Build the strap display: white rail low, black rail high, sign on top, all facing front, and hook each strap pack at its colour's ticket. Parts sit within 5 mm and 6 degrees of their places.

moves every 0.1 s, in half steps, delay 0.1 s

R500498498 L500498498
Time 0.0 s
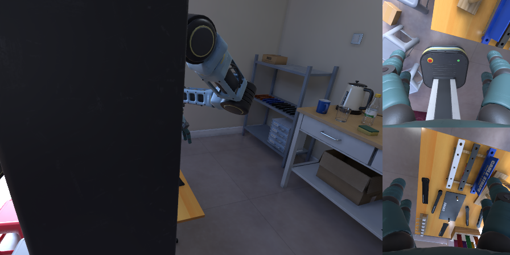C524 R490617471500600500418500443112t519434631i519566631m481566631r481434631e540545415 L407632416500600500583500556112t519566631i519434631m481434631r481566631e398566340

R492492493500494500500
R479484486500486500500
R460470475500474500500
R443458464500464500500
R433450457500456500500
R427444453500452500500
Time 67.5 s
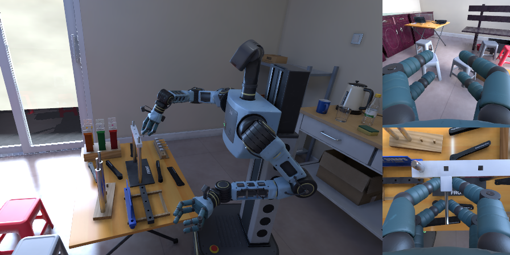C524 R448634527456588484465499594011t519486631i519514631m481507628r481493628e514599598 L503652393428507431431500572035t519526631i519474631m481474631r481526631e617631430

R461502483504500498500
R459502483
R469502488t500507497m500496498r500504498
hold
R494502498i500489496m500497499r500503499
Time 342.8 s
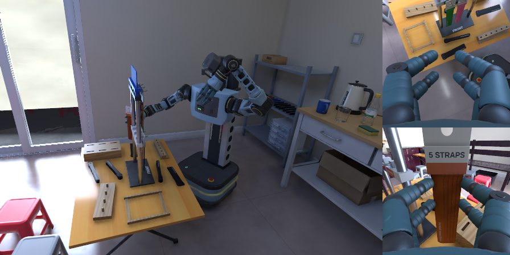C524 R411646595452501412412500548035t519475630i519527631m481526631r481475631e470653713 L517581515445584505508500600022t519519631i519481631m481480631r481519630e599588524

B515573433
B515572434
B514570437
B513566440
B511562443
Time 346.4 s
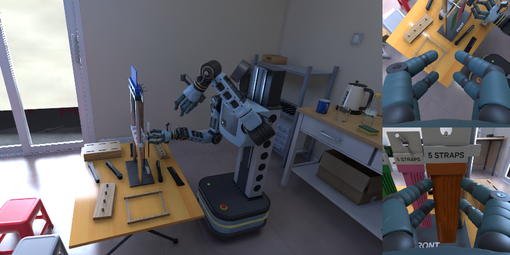C524 R446658561407501464464500593035t518475630i519526631m481526631r481475631e553682627 L496581479454584530554500584022t519519631i519481631m481480631r481519630e575588452

R488498495500502500500
R475498490500504500500
R467498488
R467500488500504500500
R471504490e473498484
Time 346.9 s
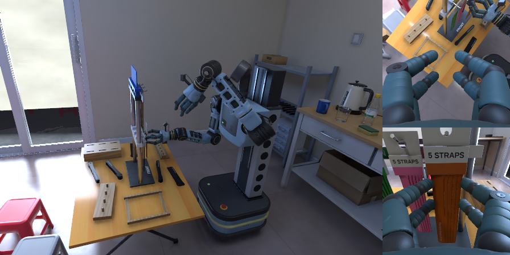C524 R441658559406501466466500594035t518475630i519526631m481526631r481475631e550682623 L496581479454584530554500584022t519519631i519481631m481480631r481519630e575588452

R473506492
R473510492
R473508492
R477510492
R480510493
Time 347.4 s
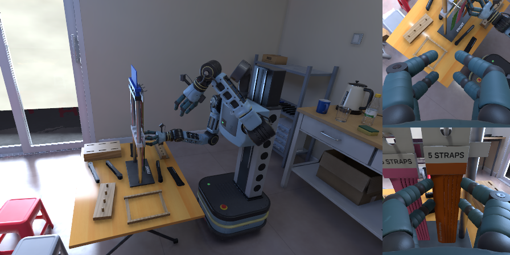C524 R436660557406500467467500594035t518475630i519526631m481526631r481475631e545682621 L496581479454584530554500584022t519519631i519481631m481480631r481519630e575588452

R488508495
hold
hold
R500500502
hold
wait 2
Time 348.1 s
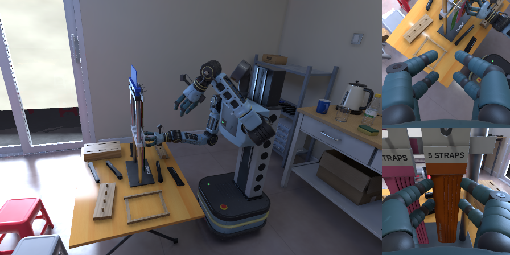C524 R434661556406501467467500594035t518475630i519526631m481526631r481475631e544682620 L496581479454584530554500584022t519519631i519481631m481480631r481519630e575588452

hold
R500500504
hold
Rt501522493m500462480r500535484
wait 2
Rt500512497i500480493m500479493r500519494
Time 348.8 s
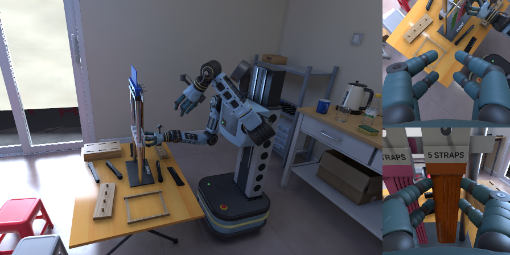C524 R434661557406501467467500594036t519474630i519526631m481526631r481474631e544682620 L496581479454584530554500584022t519519631i519481631m481480631r481519630e575588452

Rt499500500i500501500m500501500r500501500
Rt499498500i500503500m500503500r500498500
Rt500496500i500504500m500504500r500497500
Ri500503500m500503500r500497500
hold
Rm500502500r500498500
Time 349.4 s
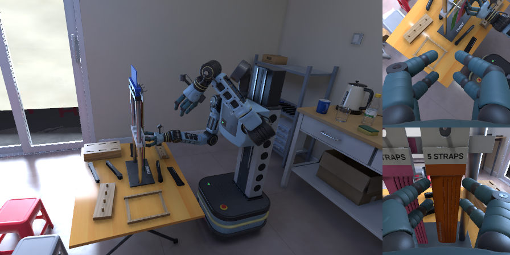C524 R434661557406501467467500594045t518470631i519531631m481531631r481470631e544682620 L496581479454584530554500584022t519519631i519481631m481480631r481519630e575588452

Rt500499500i500501500r500498500
R506506502i500501500
R516522507t500498500
R535530515r500499500
R557530522
R582518532e586502532
R607508542
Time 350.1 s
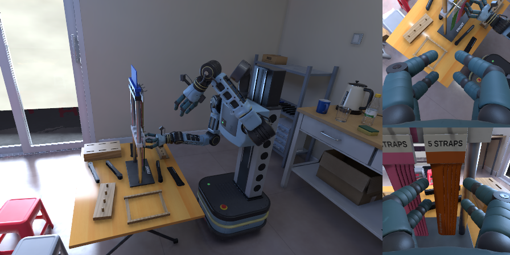C524 R438665558406501467467500594047t518468631i519531631m481531631r481469631e550682620 L496581479454584530554500584022t519519631i519481631m481480631r481519630e575588452

R619502547500500500500
R613500544
R588498535
R553498522
hold
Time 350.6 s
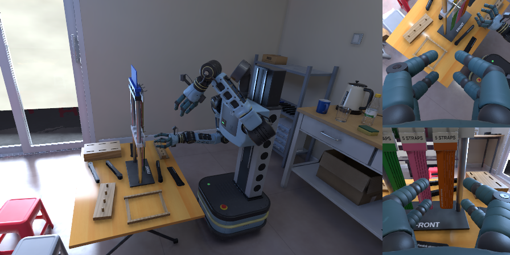C524 R459666566406501466466500594047t518468631i519531631m481531631r481468631e573679628 L496581479454584530554500584022t519519631i519481631m481480631r481519630e575588452

R510498505
hold
hold
hold
hold
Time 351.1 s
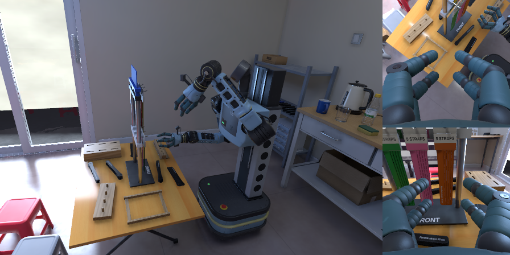C524 R461666567406501467467500594047t518468631i519531631m481531631r481468631e575679628 L496581479454584530554500584022t519519631i519481631m481480631r481519630e575588452

hold
hold
hold
hold
hold
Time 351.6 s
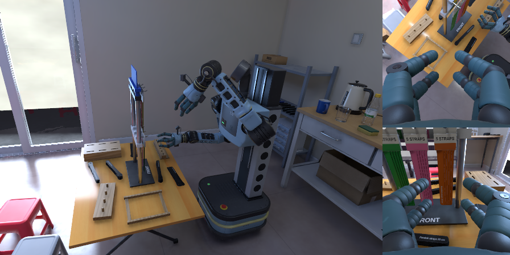C524 R461666567406501467467500594047t518468631i519531631m481531631r481468631e575679628 L496581479454584530554500584022t519519631i519481631m481480631r481519630e575588452

hold
hold
hold
hold
hold
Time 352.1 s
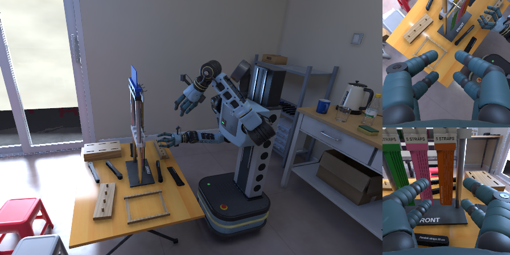C524 R461666567406501467467500594047t518468631i519531631m481531631r481468631e575679628 L496581479454584530554500584022t519519631i519481631m481480631r481519630e575588452

done
